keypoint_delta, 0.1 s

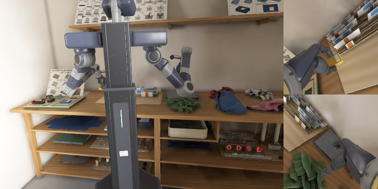R 298 254 1430, 0 100 0, -8 0 100, 96, tips 15 -12 123, 21 106 124, 4 106 125, -13 107 122, -28 104 102. L -368 354 1604, -2 100 8, -17 8 -98, 31, tips 15 -23 124, 24 -69 126, 6 -69 125, -11 -42 56, -22 -42 51. Base. Camera 477, -1 26 97, 100 3 0

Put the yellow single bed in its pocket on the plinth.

R500500500 L446500499501499518496500488t502478494i499511497m500510497r500500500l500500500 B500500500
